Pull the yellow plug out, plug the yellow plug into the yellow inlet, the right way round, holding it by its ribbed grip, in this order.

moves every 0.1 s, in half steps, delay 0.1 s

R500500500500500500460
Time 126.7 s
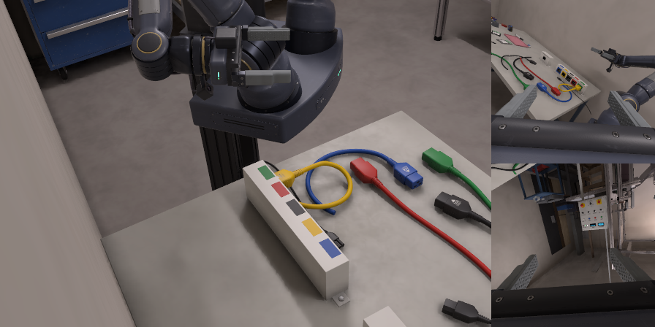C542 R505622454600507494507491599110e444584528 L589632548452507412417463542110e564579629

R501510502497498509460
R503528503493494523460
R503538503492492532500 L499498503
R504542501492490534460
R503542501492490534465
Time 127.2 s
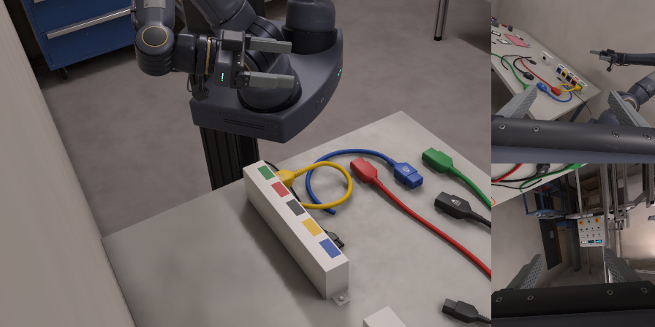C542 R506628454597525498503496600086e447583527 L589632548452507412417463542110e564579629

R501540502493492536500
R501540502490492535500
R501540502490490535500
R500542500492490534500
R498540501492492534500
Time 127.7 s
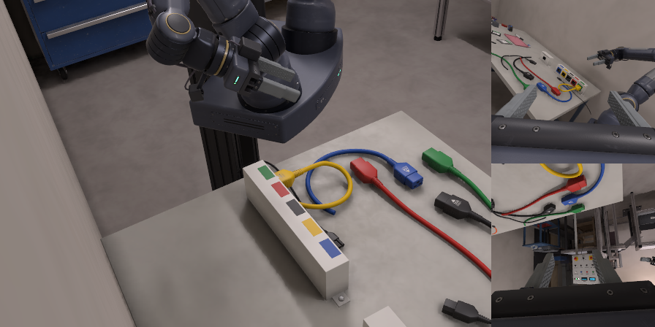C542 R506640454583555503494504600058e452580525 L589632548452507412417463542110e564579629

R496540501490492535500
R496538499490490535500
R496538499492490534500
R496538499493492536500
R496538499490492535500
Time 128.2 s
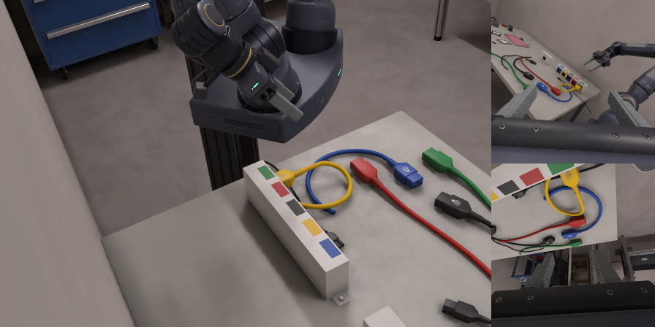C542 R506650454563577504485507599058e457578524 L590632548453507412417463542110e564579629

R494536500490490535500
R491536499492490534500
R493536498492492534500
R493536498490492535500
R491534497490492535500
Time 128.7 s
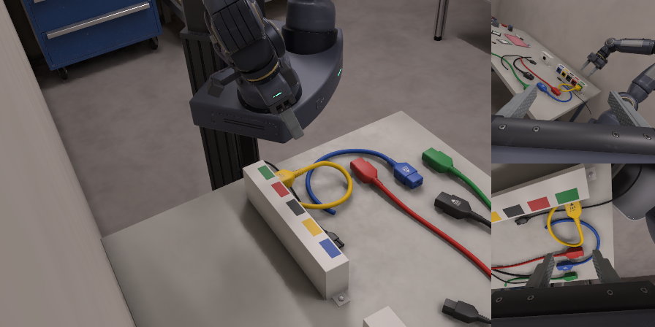C542 R504661453531595501473508596058e461576521 L590632548452507412417463542110e564579629

R489534497492490534500
R489532497492490532500
R489534497490492535500
R489532497490492535500
R488530496492490534500
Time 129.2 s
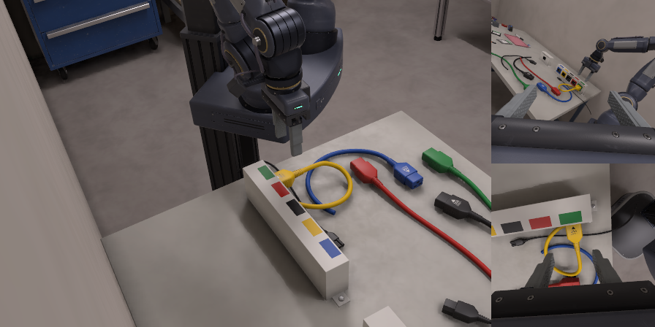C542 R501671452498600495462504593058e466575514 L590632548453507412417463542110e564579629

R485530494492490534500
R486534496494494525500
R489536497496498512500
R491526499
R496512501
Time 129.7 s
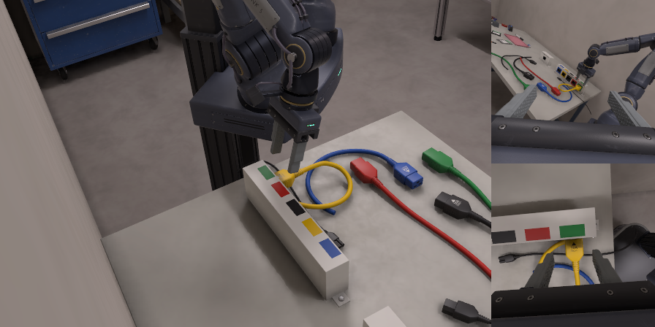C542 R498681450477597489456500590058e472576504 L590632548452507412417463542110e564579629

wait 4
R498498501
hold
R496498501
hold
hold
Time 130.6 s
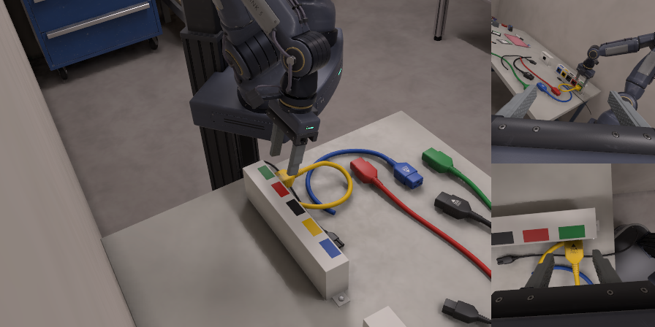C542 R498681450477597489457500590058e472576504 L590632548452507412417463542110e564579629

R498502501
R496520501
R492538501
R489544499
R489542499
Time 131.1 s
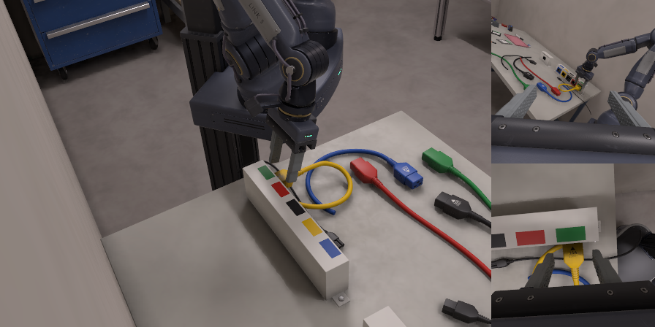C542 R497687450477597489457500590058e474576501 L590632548452507412417463542110e564579629

R491534499
R494526500
R496514499
hold
hold
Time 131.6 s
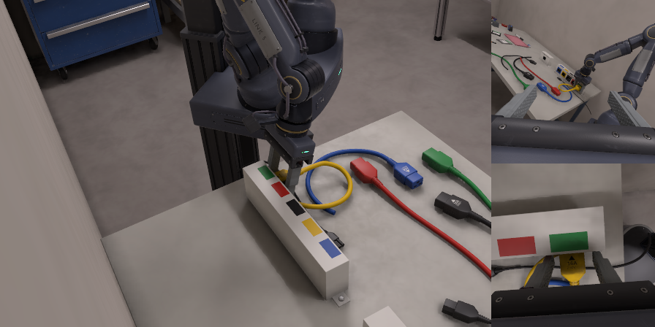C542 R496694450477597489457500590058e477577495 L590632548452507412417463542110e564579629

R499498503500500500460
R499498503500500500460
R498498501500500500460
R498498501500500500460
R498498501500500500462
hold
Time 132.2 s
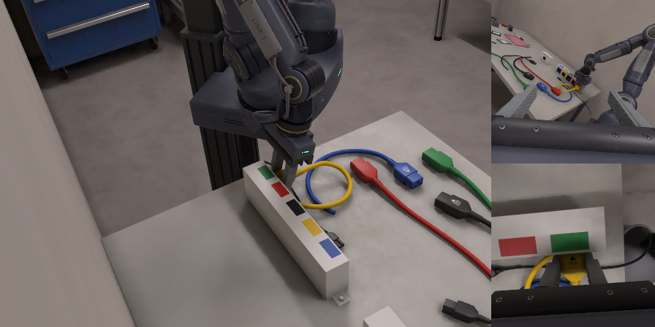C542 R496694450477597489457500590033e477577495 L590632548452507412417463542110e564579629

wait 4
R506500506
R514500510
R521498514
R527498518
R534498520
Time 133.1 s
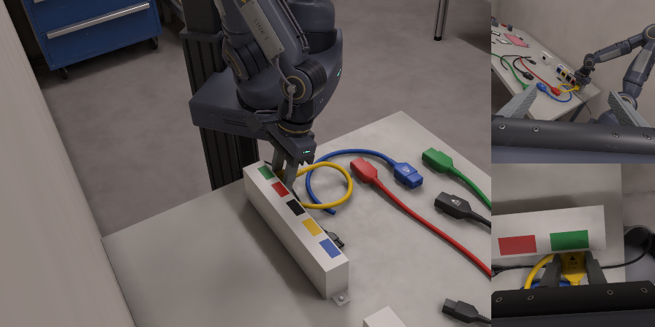C542 R496694450475596488457500590033e477577494 L589632548452507412417463542110e564579629

R538496521
R532488506
R519480487 L497500499
R517478469
R523480455
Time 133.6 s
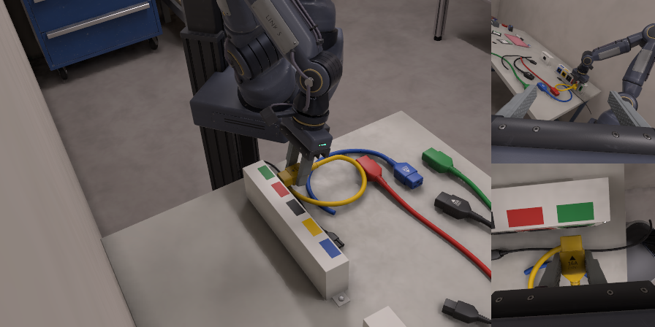C542 R504691450476597489457500590033e478578493 L590632548452507412417463542110e564579630

R529486442
R533492434 L499498503
R535496427
R536500425
R533502428
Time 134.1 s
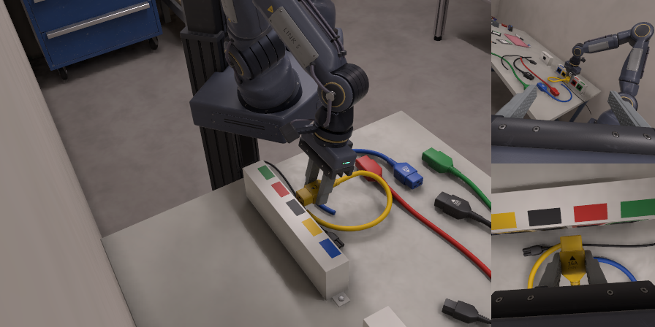C542 R512689434476597490457499590033e485581484 L590632548452507412417463542110e564579629

R531502433
R525510448
R520518460
R510518472
R502514480
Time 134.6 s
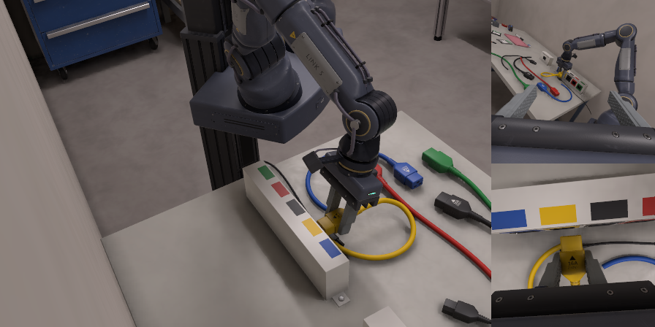C542 R520693417476597489457499590033e493589472 L590632548453507412417463542110e564579630

R499508490
hold
hold
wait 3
R499496503
hold
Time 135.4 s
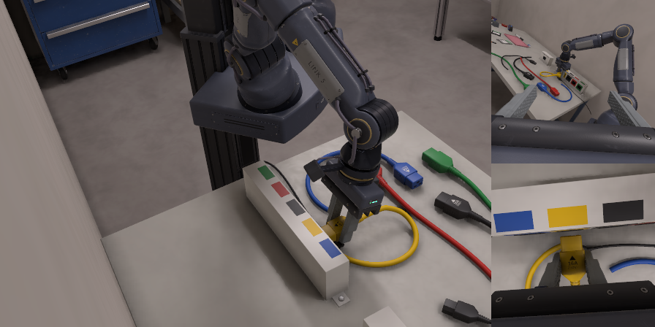C542 R520694415477597489457500590033e495591470 L590632548452507412417463542110e564579630

hold
hold
R496498501
R493498498
R491498497
R488498496
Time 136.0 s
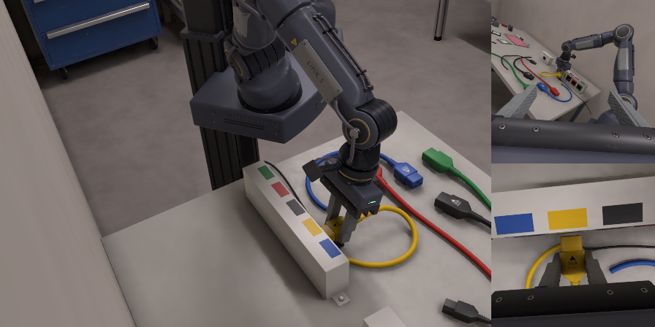C542 R519694414477597489457500590033e494590470 L590632548452507412417463542110e564579630

R484498495
R481498494
R479498492
R473498490
R471500488
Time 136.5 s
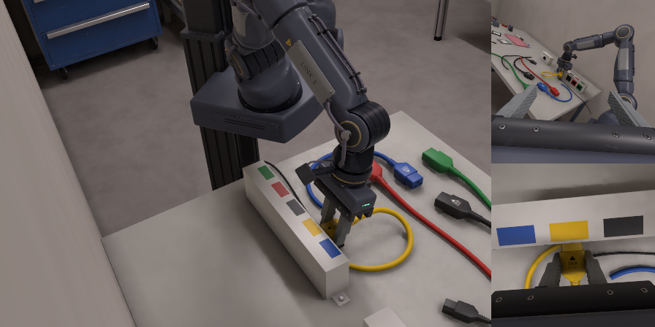C542 R516694413477597489456500590033e493590470 L590632549453507412417463542110e564579630

R471500488
R465500484
R458500482
R458500482
hold
